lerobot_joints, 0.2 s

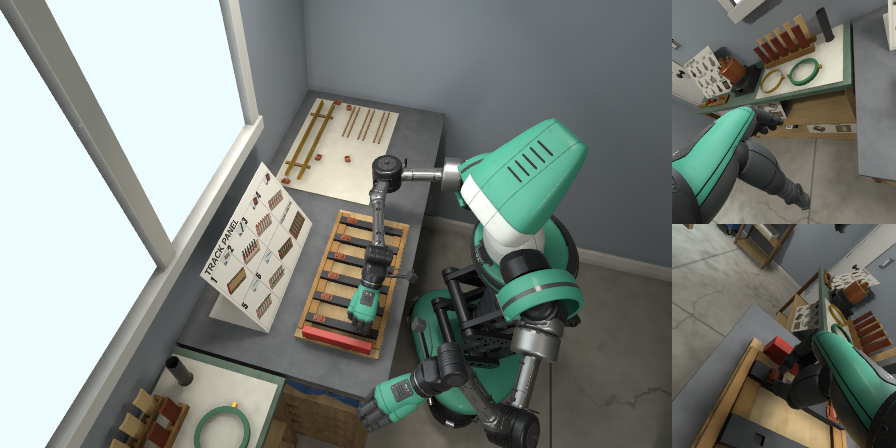R joints 99 23 -84 102 69 -52 18, 509 131 854, 11 11 -99, 41 90 14, 1, tips 15 36 124, 16 59 125, 7 45 63, -10 43 56, -22 42 51. L joints 65 56 -2 111 56 -113 25, 515 386 1026, 1 -1 -100, -99 -17 -1, 96, tips 15 12 123, 21 -106 124, 4 -106 125, -13 -107 122, -28 -104 102. Torso joints 134. Base. Camera 662 646 2046, -8 -60 -80, -99 14 0
{"right_j1.pos": 99.1, "right_j2.pos": 22.6, "right_j3.pos": -83.7, "right_j4.pos": 102.2, "right_j5.pos": 69.2, "right_j6.pos": -51.8, "right_j7.pos": 17.6, "right_grip.pos": 1, "right_thumb_x.pos": 15.1, "right_thumb_y.pos": 35.6, "right_thumb_z.pos": 123.6, "right_index_x.pos": 16.0, "right_index_y.pos": 59.1, "right_index_z.pos": 124.8, "right_middle_x.pos": 6.6, "right_middle_y.pos": 44.7, "right_middle_z.pos": 62.8, "right_ring_x.pos": -10.0, "right_ring_y.pos": 43.0, "right_ring_z.pos": 56.3, "right_little_x.pos": -21.9, "right_little_y.pos": 42.0, "right_little_z.pos": 51.0, "left_j1.pos": 65.2, "left_j2.pos": 56.0, "left_j3.pos": -1.6, "left_j4.pos": 110.7, "left_j5.pos": 55.6, "left_j6.pos": -113.3, "left_j7.pos": 25.3, "left_grip.pos": 100, "left_thumb_x.pos": 15.1, "left_thumb_y.pos": 12.0, "left_thumb_z.pos": 123.1, "left_index_x.pos": 21.1, "left_index_y.pos": -105.7, "left_index_z.pos": 124.2, "left_middle_x.pos": 4.0, "left_middle_y.pos": -106.2, "left_middle_z.pos": 125.3, "left_ring_x.pos": -12.5, "left_ring_y.pos": -106.9, "left_ring_z.pos": 121.5, "left_little_x.pos": -28.1, "left_little_y.pos": -104.4, "left_little_z.pos": 102.2, "t1.pos": 134.2, "forward.pos": 0.0, "left.pos": 0.0, "turn_left.pos": 0.0}

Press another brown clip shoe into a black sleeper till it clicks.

{"right_j1.pos": 99.6, "right_j2.pos": 20.0, "right_j3.pos": -83.1, "right_j4.pos": 97.3, "right_j5.pos": 75.4, "right_j6.pos": -55.4, "right_j7.pos": 15.0, "right_grip.pos": 0, "right_thumb_x.pos": 16.8, "right_thumb_y.pos": 45.9, "right_thumb_z.pos": 120.2, "right_index_x.pos": 17.6, "right_index_y.pos": 48.7, "right_index_z.pos": 121.2, "right_middle_x.pos": 6.5, "right_middle_y.pos": 44.6, "right_middle_z.pos": 63.5, "right_ring_x.pos": -10.2, "right_ring_y.pos": 42.6, "right_ring_z.pos": 56.7, "right_little_x.pos": -21.5, "right_little_y.pos": 42.0, "right_little_z.pos": 50.9, "left_j1.pos": 65.2, "left_j2.pos": 56.0, "left_j3.pos": -1.6, "left_j4.pos": 110.7, "left_j5.pos": 55.6, "left_j6.pos": -113.3, "left_j7.pos": 25.2, "left_grip.pos": 100, "left_thumb_x.pos": 15.1, "left_thumb_y.pos": 12.0, "left_thumb_z.pos": 123.1, "left_index_x.pos": 21.1, "left_index_y.pos": -105.7, "left_index_z.pos": 124.2, "left_middle_x.pos": 4.0, "left_middle_y.pos": -106.2, "left_middle_z.pos": 125.3, "left_ring_x.pos": -12.6, "left_ring_y.pos": -106.9, "left_ring_z.pos": 121.5, "left_little_x.pos": -28.2, "left_little_y.pos": -104.4, "left_little_z.pos": 102.2, "t1.pos": 134.0, "forward.pos": 0.0, "left.pos": 0.0, "turn_left.pos": 0.0}
